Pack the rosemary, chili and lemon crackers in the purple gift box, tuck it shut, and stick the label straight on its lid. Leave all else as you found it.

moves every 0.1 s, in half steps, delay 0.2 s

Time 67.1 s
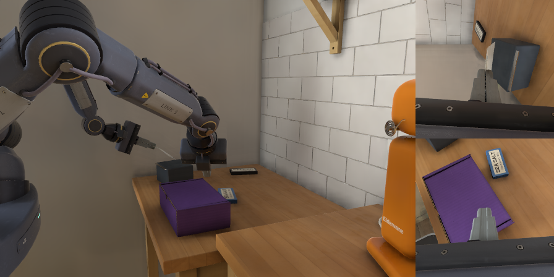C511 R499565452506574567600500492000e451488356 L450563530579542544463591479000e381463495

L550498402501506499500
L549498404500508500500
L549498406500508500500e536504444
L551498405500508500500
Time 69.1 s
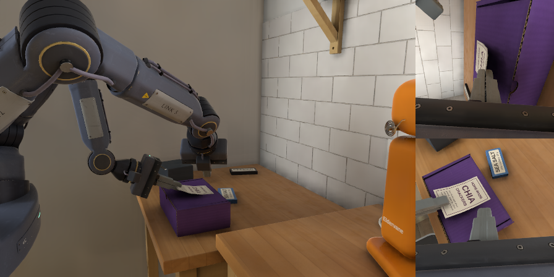C511 R499565452506574567600500492000e451488356 L478579466585542531460591486000e413477456

hold
R497500503
R495504511
R494512524
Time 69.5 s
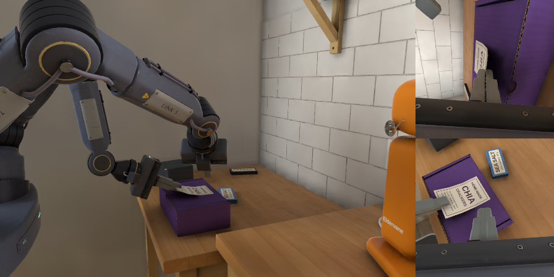C511 R499565452506574567600500492000e451488356 L478579466585542531460591486000e413478456

R492526547
R488536565e520530555
R486542574e519534562
R487544570e515534563
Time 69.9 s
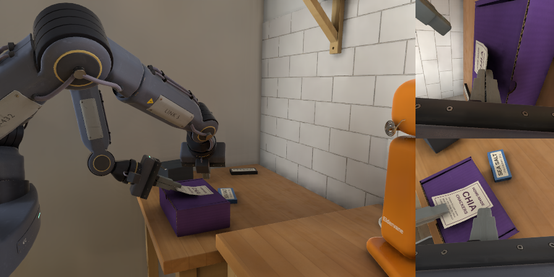C511 R497570462505574567600500492000e454492364 L478579466585542531460591486000e413478456

R489536550e511528546
R492526526e509522525
R495522511e508518515
R495522509e506516511
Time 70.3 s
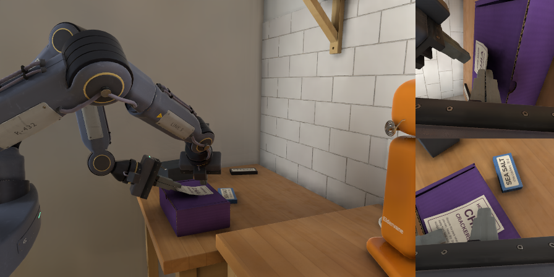C511 R496578472505574567600500492000e456497373 L478579466585542531460591486000e413478456

R496516504e504514507
R497508503e503510506
Re502504504
hold
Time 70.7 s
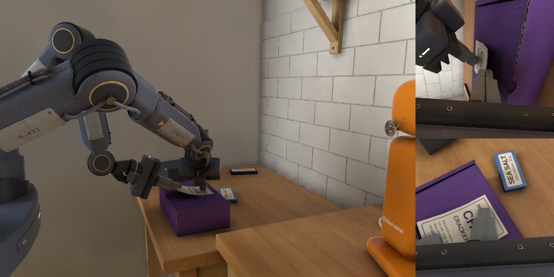C511 R495582474506574567600500492000e457500376 L478579466585542531460591486000e413478456

hold
R497502500
L499498499500500500514
hold
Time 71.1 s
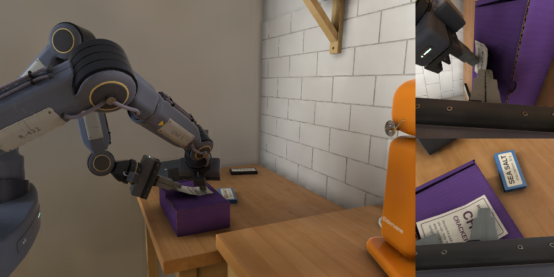C511 R495582474506574567600500492000e458500376 L478579466585542531460591486000e413478456

hold
hold
hold
hold
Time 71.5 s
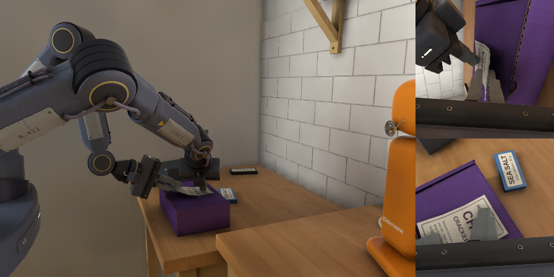C511 R495582474506574567600500492000e458500376 L478579466585542531460591486014e413478456

L496498499
L484496496
L470492491
L458488486
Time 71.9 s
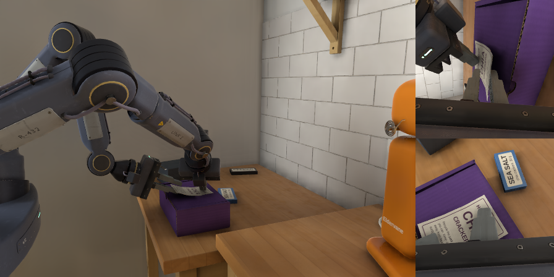C511 R495582474506574567600500492000e458500376 L477579466585542531460591486014e413477455

R494500500 L453486483
R483488495 L456488483e485488481
R469476490 L464490488
R460486484 L479494494
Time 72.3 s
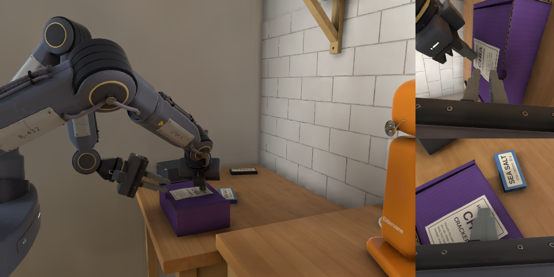C511 R494582474505574567600500492000e457498375 L468577462585542531460591486014e409474453

R457508484
R471518490
R490516496
hold
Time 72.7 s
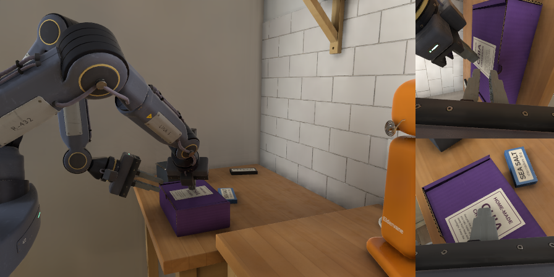C511 R486582471506574567600500492000e455494373 L465576461585542531460591486014e409474452

R496500499
R486488495497500500500e494490495
R471476490
R458484486500500500500
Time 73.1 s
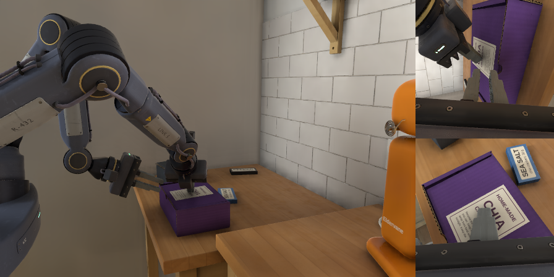C511 R486583471506574567600500492000e455495373 L465576462585542531460591486014e409474452

R454506485
R471518490
R490518496
hold
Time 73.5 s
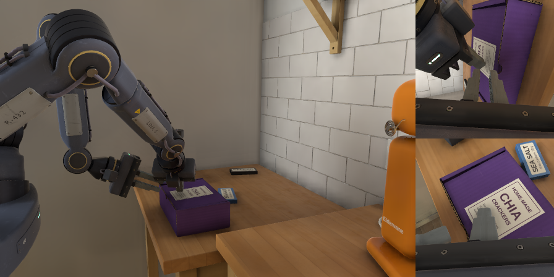C511 R477582468506574567600500492000e453490370 L465576461585542531460591486014e408474452

hold
R497488500 L495484506500500500511
R500472497500500500522 L492468514500500500538
R507446484 L488444524
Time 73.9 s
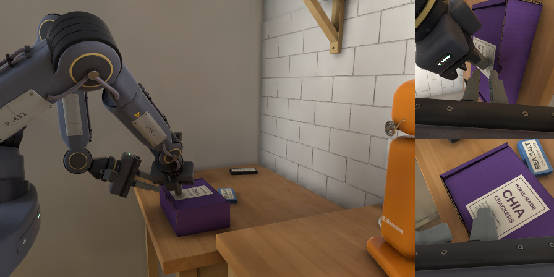C511 R477583468506574567600500492000e453491370 L465576462585542531460591486014e408474452

R513428468500500500540 L486426533500500500540
R520422455500500500540 L484420537500500500540
R522426450500500500540 L484424537501500499539
R524428448500500500540 L488440527
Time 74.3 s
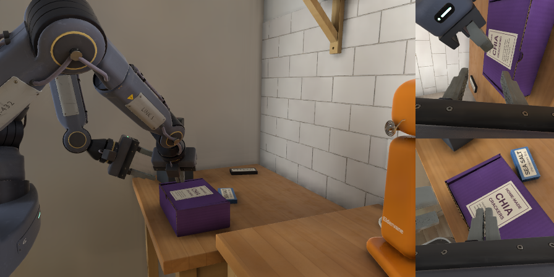C511 R480568461506574567600500491016e448483362 L462560469585543531460590486066e392461463

R524430451500500500540e476480453 L492458517
R517448464500500500540e485488467 L496480507
R511466477500500500530
R504484490 L499498501
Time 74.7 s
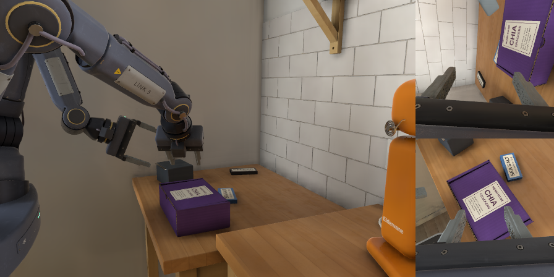C511 R485554451506574567600500491074e442477353 L461551473585542531460591486090e380456469

hold
hold
hold
hold
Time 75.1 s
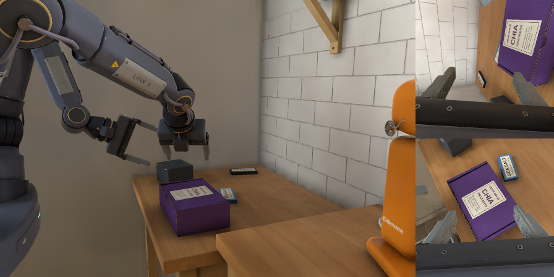C511 R486552450506574567600500491089e441477352 L461551473585542531460591486090e380456469

hold
hold
hold
hold
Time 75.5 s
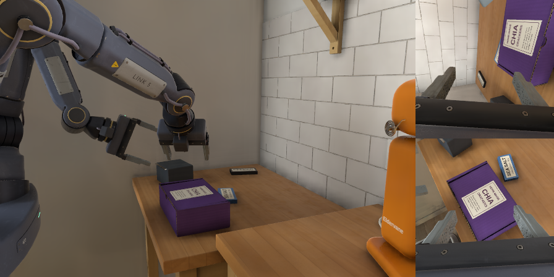C511 R486552450506574567600500491089e441477352 L461551473585542531461591486090e380456469

hold
hold
hold
hold
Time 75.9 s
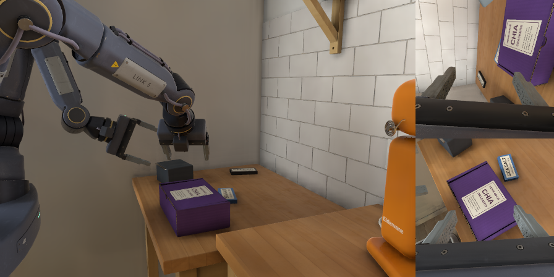C511 R486552450506574567600500491089e441477352 L461551473585542531461591486090e380456469

done
